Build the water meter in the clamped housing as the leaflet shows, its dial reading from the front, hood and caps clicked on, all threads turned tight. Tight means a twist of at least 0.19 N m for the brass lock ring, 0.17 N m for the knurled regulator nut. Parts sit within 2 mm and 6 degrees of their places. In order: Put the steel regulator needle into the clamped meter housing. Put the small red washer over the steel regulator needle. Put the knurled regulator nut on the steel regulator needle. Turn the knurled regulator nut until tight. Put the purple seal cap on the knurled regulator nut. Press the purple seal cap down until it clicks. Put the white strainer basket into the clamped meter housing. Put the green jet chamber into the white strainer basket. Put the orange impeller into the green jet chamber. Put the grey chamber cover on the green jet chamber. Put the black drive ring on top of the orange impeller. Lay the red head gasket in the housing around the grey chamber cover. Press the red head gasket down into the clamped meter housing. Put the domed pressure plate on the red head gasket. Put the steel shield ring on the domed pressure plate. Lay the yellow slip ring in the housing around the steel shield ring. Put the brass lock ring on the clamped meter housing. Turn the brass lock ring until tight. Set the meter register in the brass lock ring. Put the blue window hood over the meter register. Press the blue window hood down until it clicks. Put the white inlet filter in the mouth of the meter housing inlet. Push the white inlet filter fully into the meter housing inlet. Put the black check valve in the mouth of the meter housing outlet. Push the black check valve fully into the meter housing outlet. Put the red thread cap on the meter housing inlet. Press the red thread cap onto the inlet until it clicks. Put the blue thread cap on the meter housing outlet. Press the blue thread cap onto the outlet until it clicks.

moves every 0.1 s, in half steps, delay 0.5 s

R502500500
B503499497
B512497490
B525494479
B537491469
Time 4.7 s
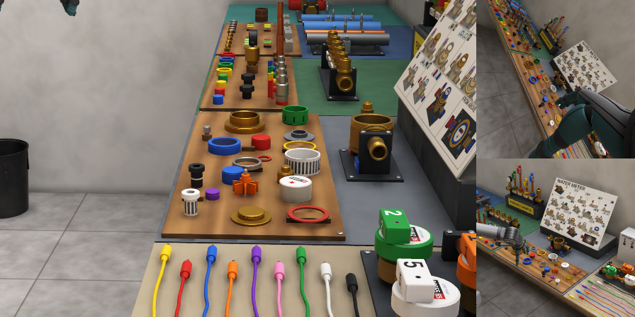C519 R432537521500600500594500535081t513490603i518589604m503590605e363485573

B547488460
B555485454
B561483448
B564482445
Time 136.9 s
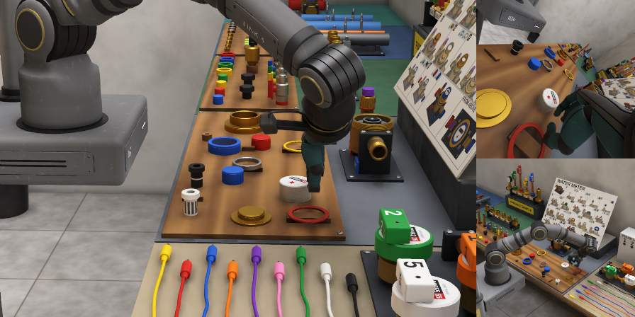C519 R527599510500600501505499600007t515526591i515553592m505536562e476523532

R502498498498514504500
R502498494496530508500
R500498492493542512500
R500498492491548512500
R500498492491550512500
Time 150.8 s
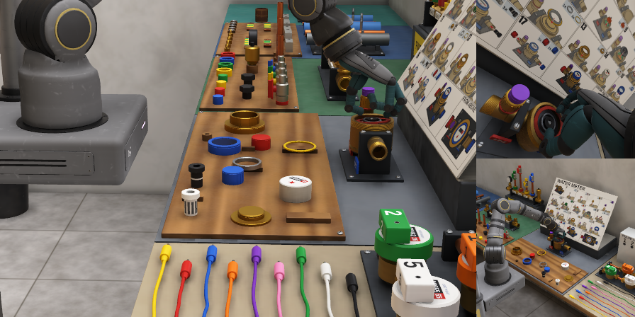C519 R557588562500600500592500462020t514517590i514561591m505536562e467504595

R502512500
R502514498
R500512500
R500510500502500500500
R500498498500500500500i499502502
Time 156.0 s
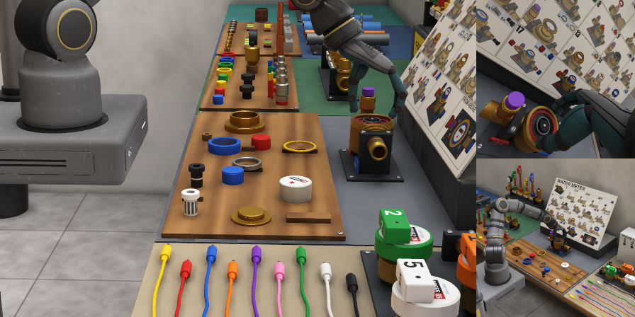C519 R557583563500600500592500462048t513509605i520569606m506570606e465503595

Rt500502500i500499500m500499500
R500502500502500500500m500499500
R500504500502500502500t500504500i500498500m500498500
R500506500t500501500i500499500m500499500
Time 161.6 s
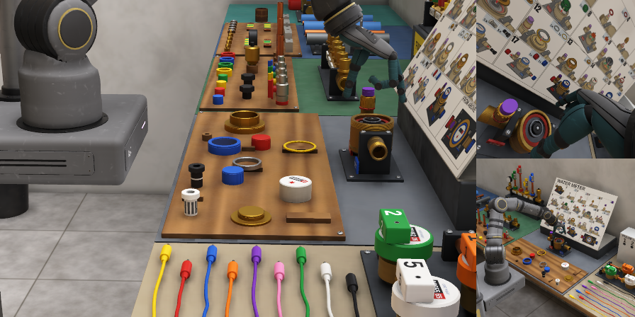C519 R557577563500600500592500462057t513492604i514587605m505537570e463501595

R441526429500476500500t500513488i500488491
R426534410500470500500t500510488i500489487
R415536400500466500500t500503496i500495495
R411536395500464500500t500503499m500500498e464466378
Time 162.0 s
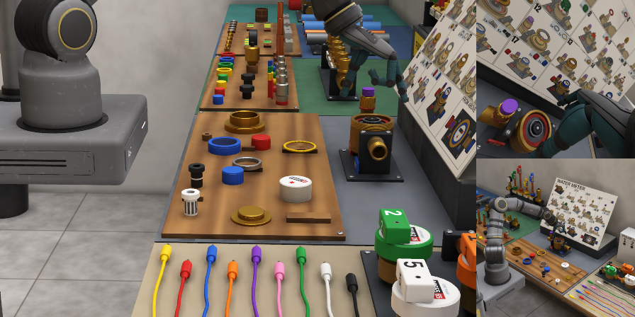C519 R557578563500600500592500462059t513491604i513588604m505537563e463501595

R409534395498464500500t500503498i500498497m500500499
R409534393498464500500t500501499i500500499
R409536391498464500500t500501499i501499499m500500498
R409538389500462498500t500501499i501499499m500500501
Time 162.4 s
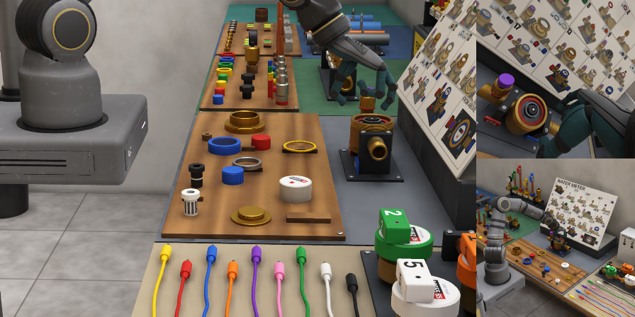C519 R550581554500600500596500471034t513508594i513572596m505537563e461495584

R409540391500462498500t500502498i500501501m500500501
R409540391500462498500t500503499i500500502m500500499
R409540391500464500500t500500499i500501499m500500501
R409538393500464500500t500502500i500498498m500499500
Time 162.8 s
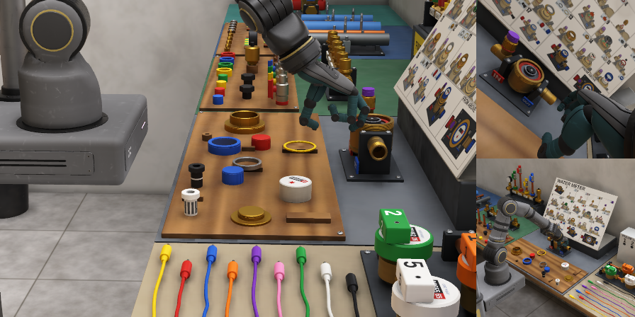C519 R536587539500600500599501489029t513511592i513569593m505537562e456491566

R417536404500468500500i500498498m500500498
R430530418500472500500t500502500m500500497
R453522446i500497499m500500497
R474512469t500497500i500500499m500500503
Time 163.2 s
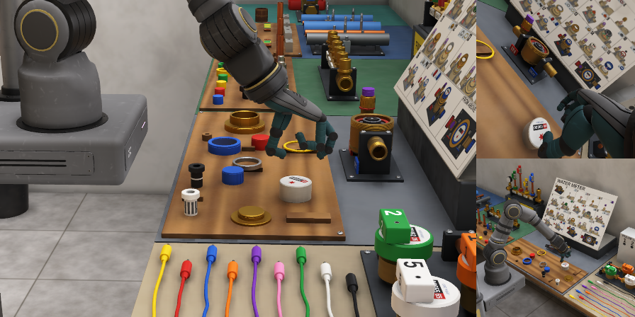C519 R523593522500600500600500508028t513513591i513569594m505537561e456492557

hold
hold
hold
hold
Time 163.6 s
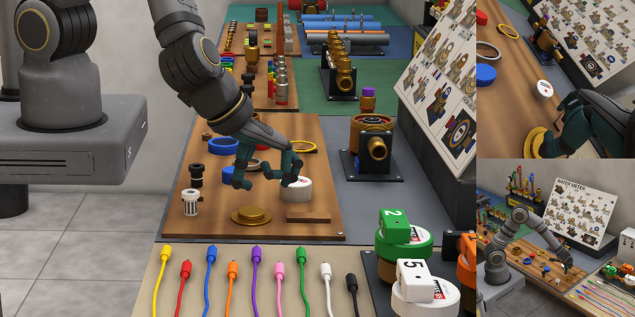C519 R510599507500600500597500526025t513514591i513567592m505536560e460497547

hold
hold
hold
R502500502
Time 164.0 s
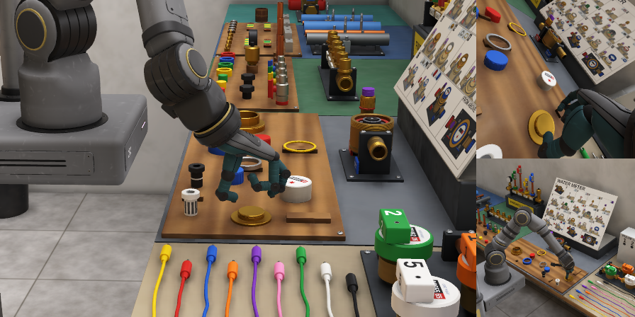C519 R507600503500600500596500530028t513511591i513567591m505536562e460499544

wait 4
R500508500500498500500
R500518502
R500526502
R500530502t500503500i500497500
R500524500t500505500i500495500
hold
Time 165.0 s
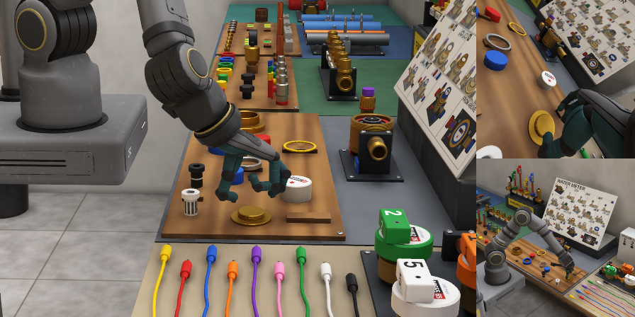C519 R507600503500600500596500530028t513511591i513567591m505536563e460499544

Ri501495500
Rt501502500i501495500
Rt500497500i501495500
Rt500498500i500499500
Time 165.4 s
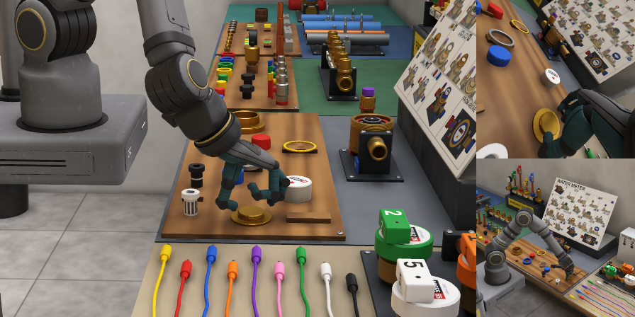C519 R507604503500600500595500530026t513513591i513566591m505536563e462500543

Rt500501499i500498499m500500499
Rt500504499i500498499m500500497
R502498502t500504499i500497499
R510476508t500505499i501495498m500500497
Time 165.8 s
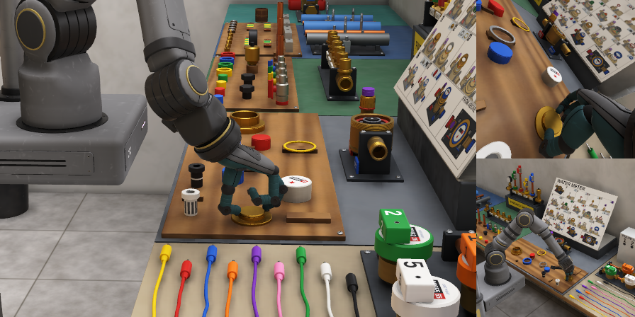C519 R507605503500600500595500530020t514516591i514560591m505536563e462501542

R521454523i501493498m500500497
R544438548t500505499i501492498
R564436575m500500497
R583442596
